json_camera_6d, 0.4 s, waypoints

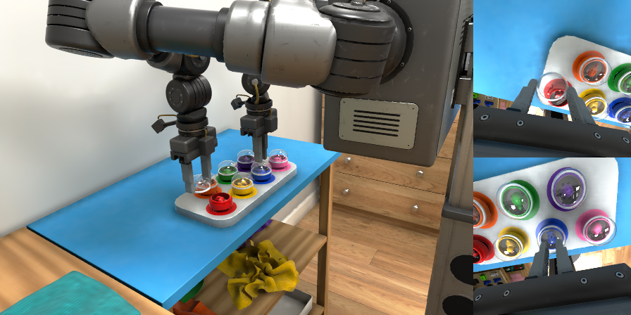R 64 -4 999, 6 92 39, 57 -35 75, 14. L -88 57 864, 6 92 39, 53 -36 77, 53. Base. Camera 475, -6 -92 -39
{"right": {"position": [0.064, -0.004, 0.999], "rotation": [-0.822, -0.174, 0.542, 0.566, -0.350, 0.746], "gripper": 0.014}, "left": {"position": [-0.088, 0.057, 0.864], "rotation": [-0.846, -0.160, 0.509, 0.530, -0.355, 0.770], "gripper": 0.053}, "base": [0.000, 0.000, 0.000]}

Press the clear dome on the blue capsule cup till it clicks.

{"right": {"position": [0.115, -0.086, 1.050], "rotation": [-0.822, -0.176, 0.541, 0.566, -0.348, 0.747], "gripper": 0.054}, "left": {"position": [-0.042, 0.052, 0.863], "rotation": [-0.825, -0.175, 0.538, 0.563, -0.349, 0.749], "gripper": 0.050}, "base": [0.000, 0.000, 0.000]}
